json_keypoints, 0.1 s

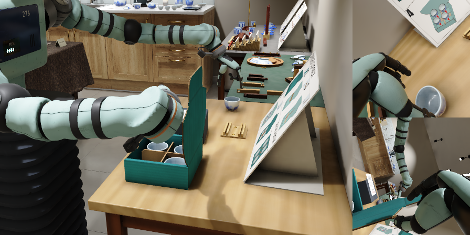R 573 -173 227, 20 71 -67, -48 67 57, 19, tips 13 17 104, 13 62 105, 5 37 63. L 611 460 104, -1 -1 -100, -100 6 1, 49, tips 12 3 104, 12 -81 105, 5 -36 62. Base. Camera 781 -904 521, -25 89 -37, 96 26 -1
{"right": {"points": [548.7, -257.9, 308.2, 582.4, -185.8, 216.3, 563.6, -159.3, 238.6], "thumb": [13.1, 17.3, 104.2], "index": [13.1, 61.9, 105.0], "middle": [5.3, 36.7, 62.8]}, "left": {"points": [611.3, 461.0, 224.4, 575.9, 462.1, 104.6, 645.1, 458.0, 104.2], "thumb": [12.2, 3.0, 104.4], "index": [12.3, -81.4, 105.4], "middle": [5.4, -36.5, 62.1]}, "base": [0.0, 0.0, 0.000]}

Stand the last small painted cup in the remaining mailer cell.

{"right": {"points": [548.7, -258.0, 308.2, 582.3, -185.9, 216.3, 563.6, -159.4, 238.7], "index": [13.1, 62.1, 105.0], "middle": [5.3, 35.9, 62.3]}, "left": {"points": [616.7, 473.7, 211.7, 581.7, 474.0, 91.9, 650.8, 473.4, 91.6], "thumb": [12.3, 2.5, 104.4], "index": [12.3, -80.9, 105.4], "middle": [5.4, -36.3, 61.4]}, "base": [0.1, 0.0, 0.000]}
